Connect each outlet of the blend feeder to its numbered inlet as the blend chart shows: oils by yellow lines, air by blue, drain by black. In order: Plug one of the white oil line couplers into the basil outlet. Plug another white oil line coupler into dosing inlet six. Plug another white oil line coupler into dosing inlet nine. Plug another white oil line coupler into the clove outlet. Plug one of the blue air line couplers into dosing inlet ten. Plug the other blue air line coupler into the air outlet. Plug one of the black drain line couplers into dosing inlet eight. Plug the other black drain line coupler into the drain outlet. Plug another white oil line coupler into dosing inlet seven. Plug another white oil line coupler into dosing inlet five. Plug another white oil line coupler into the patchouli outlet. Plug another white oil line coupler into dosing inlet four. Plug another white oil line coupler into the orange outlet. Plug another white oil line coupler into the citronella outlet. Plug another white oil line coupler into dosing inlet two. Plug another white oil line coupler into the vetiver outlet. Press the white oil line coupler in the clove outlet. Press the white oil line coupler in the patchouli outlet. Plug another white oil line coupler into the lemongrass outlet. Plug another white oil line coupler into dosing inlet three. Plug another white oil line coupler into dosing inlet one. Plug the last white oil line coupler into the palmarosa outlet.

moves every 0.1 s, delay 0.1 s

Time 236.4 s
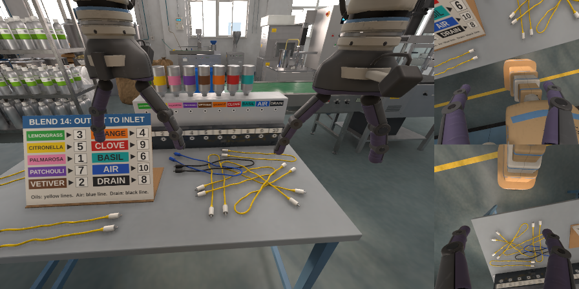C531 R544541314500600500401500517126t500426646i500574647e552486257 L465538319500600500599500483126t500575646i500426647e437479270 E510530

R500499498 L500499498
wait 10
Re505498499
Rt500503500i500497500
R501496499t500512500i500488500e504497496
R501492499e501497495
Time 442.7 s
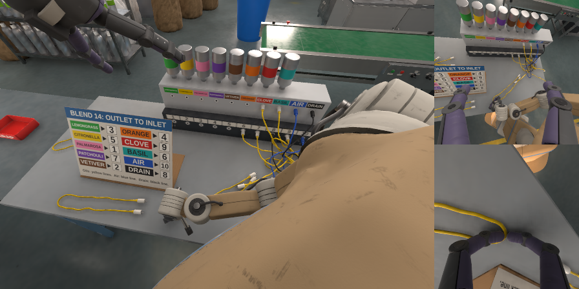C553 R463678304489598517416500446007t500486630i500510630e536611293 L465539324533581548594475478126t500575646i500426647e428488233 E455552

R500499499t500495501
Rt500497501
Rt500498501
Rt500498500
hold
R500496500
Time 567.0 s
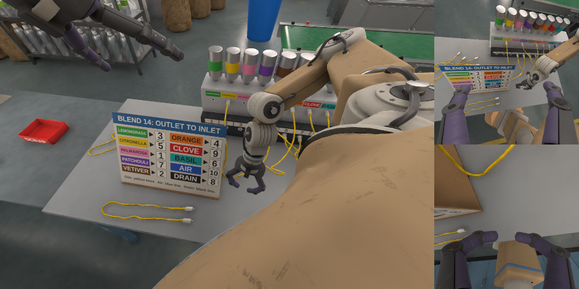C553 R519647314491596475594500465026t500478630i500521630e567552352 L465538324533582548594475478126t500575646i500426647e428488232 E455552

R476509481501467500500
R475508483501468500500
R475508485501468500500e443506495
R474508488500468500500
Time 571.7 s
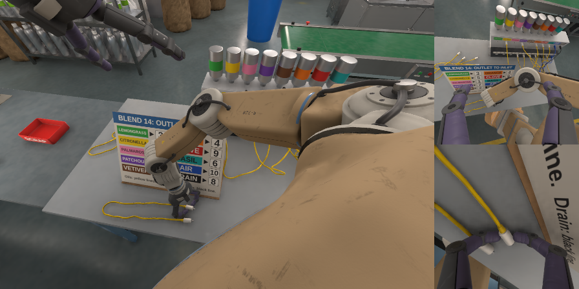C553 R473677308519597483566500575018t500482629i500517630e498571326 L466538324533581548594475478126t500575646i500426647e429488232 E455552

Rt500516490i500476484
Rt500515491
Rt500512495i500482490
Rt500508498i500487494
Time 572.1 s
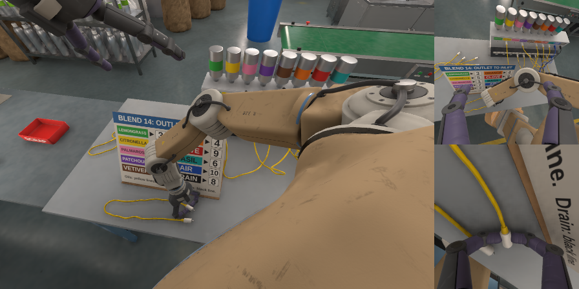C553 R473677308520597483566500575010t500486627i500513628e498572326 L466538324533581548594475478126t500575646i500426647e429488232 E455552

Rt500506499i500490496
Ri500489495
hold
R507488497
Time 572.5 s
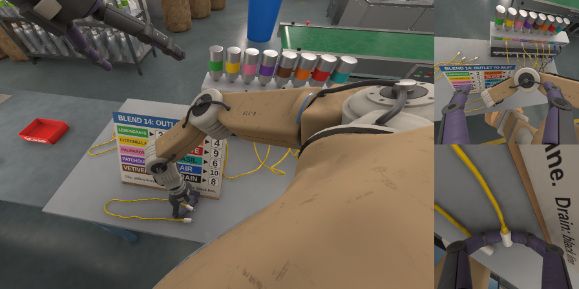C553 R473677308520597483566500575011t500486628i500513629e498571326 L466538324533581548594475478126t500575646i500426647e429487232 E455552

R518469493
R533461487t500510495i500486492
R547469482t500512494i500483490
R552478480500507499500t500513493i500480488
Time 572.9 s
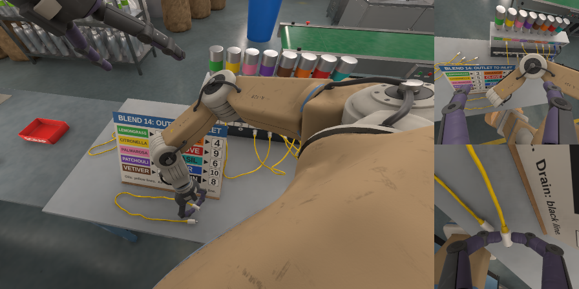C553 R482666304519597484566500575010t500486629i500513629e504566335 L466538324533581548594475478126t500575646i500426647e429487232 E455552

R550483482501519498500t500514492i500477486
R546487484502528497500t500516490i500475483e536501518
R544490487502531497500t500517488i500473480
R542492490502531496500t500516490i500475482
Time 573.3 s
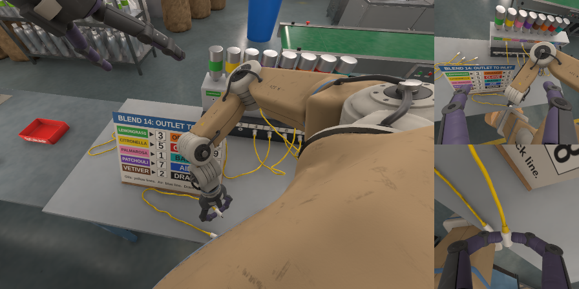C553 R502660297515597481585497553009t500487629i500513629e519566345 L466538324533581548594475478126t500575646i500426647e429488232 E455552

R542494491502532496500i500474482
R542495492502532496500
R544495493501532496500t500512493i500479487
R544495494501532496500t500509495i500483490
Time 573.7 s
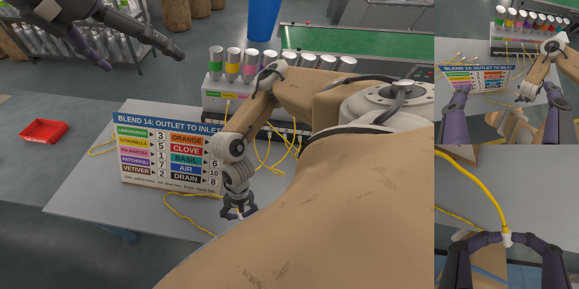C553 R520658294510597478599492509009t500487628i500513629e536567350 L466538324533581548594475478126t500575646i500426647e428488232 E455552

R544495493500532496500t500507497i500487493
R543495493500532496500
R543495493500532496500
R542495494499532496500
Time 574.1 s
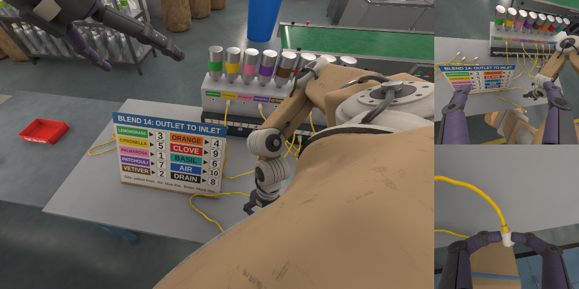C553 R538656292505597475592486463010t500486630i500513630e561566350 L465538324533581548594475478126t500575646i500426647e428488232 E455552

R541494495498532496500
R536493501498532497500t500509495i500486492
R525491510498531497500t500511493i500483490
R513489521498531497500t500513491i500480487
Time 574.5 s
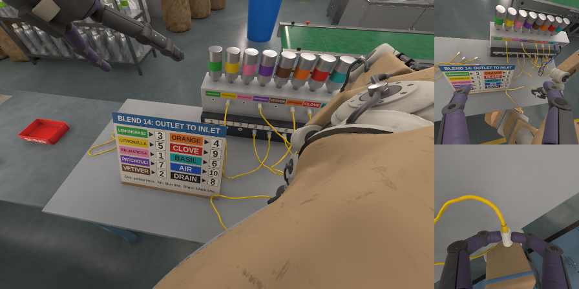C553 R554654292498596472564480426010t500486630i500513630e587555342 L465538324533581548594475478126t500575646i500426647e427488232 E455552

R502487531497532498500t500510494i500485491
R496486537497532498500t500508496i500487493
R494485538497532498500
R493486538497532498500
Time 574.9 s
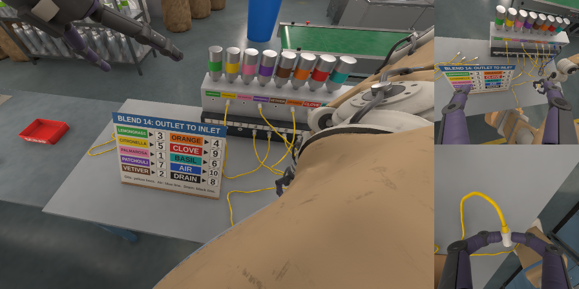C553 R554649306488595471524475406010t500486629i500513630e598542335 L465538324533581548594475478126t500575646i500426647e427488232 E455552

R491488538496532499500e510492491
R488491537496531500500t500510494i500484491e505498495
R484494538496532500500i500485491e501501499
R483498536496532500500i500484491
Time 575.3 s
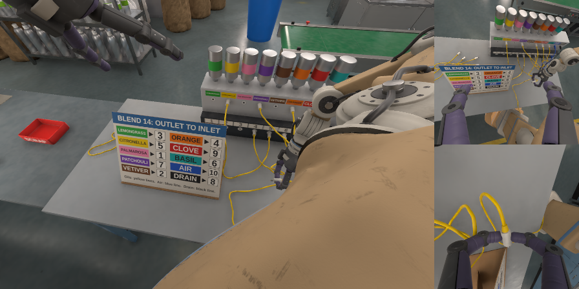C553 R549645322477594474479469407010t500486630i500513630e602538331 L465538324533581548594475478126t500575646i500426647e427488232 E455552

R481500537496533501500t500513492i500480488
R480500536497532501500t500515491i500478486
R480500536497532501500t500516489i500475483
R480500535497532502500t500518488i500473481
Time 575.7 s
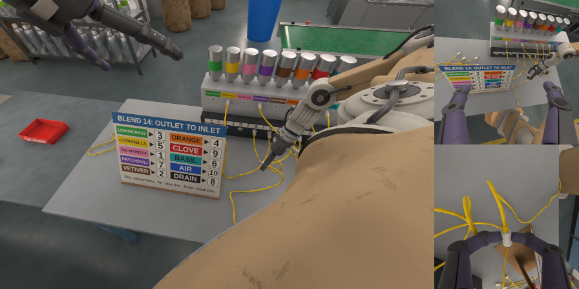C553 R541645338465592482440464429009t500487629i500513630e600540333 L465538324533582548594475478126t500575646i500426647e427488232 E455552

R481502535498532503500t500519487i500472479
R481505535498532503500
R482509534498532503500
R483512533498532503500
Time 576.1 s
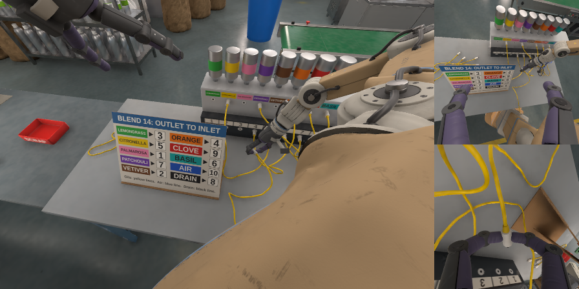C553 R533647354457590496416459465009t500487629i500513629e596542336 L465538324533581548594475478126t500575646i500426647e427488232 E455552

R483515532499532503500
R483516532500533504500
R482516531500533504500
R477516532500527503500e471518516
